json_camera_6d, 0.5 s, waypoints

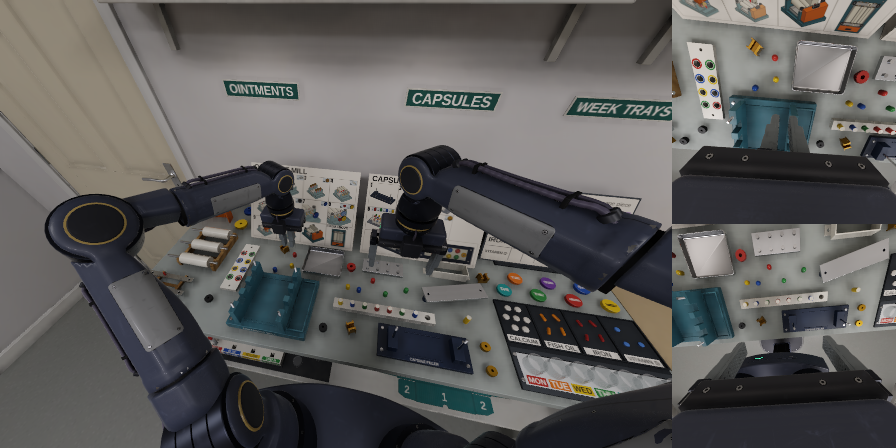R 138 86 495, 0 72 69, 98 12 -13, 110. L -144 54 700, 0 73 69, 98 12 -13, 13. Base. Camera 705, 0 -72 -69
{"right": {"position": [0.138, 0.086, 0.495], "rotation": [0.181, -0.680, 0.711, 0.983, 0.125, -0.131], "gripper": 0.110}, "left": {"position": [-0.144, 0.054, 0.700], "rotation": [0.180, -0.674, 0.716, 0.984, 0.125, -0.130], "gripper": 0.013}, "base": [0.000, 0.000, 0.000]}

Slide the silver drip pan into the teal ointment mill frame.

{"right": {"position": [0.138, 0.086, 0.494], "rotation": [0.181, -0.680, 0.711, 0.983, 0.125, -0.131], "gripper": 0.110}, "left": {"position": [-0.109, 0.098, 0.829], "rotation": [0.171, -0.681, 0.712, 0.985, 0.119, -0.123], "gripper": 0.013}, "base": [0.000, 0.000, 0.000]}
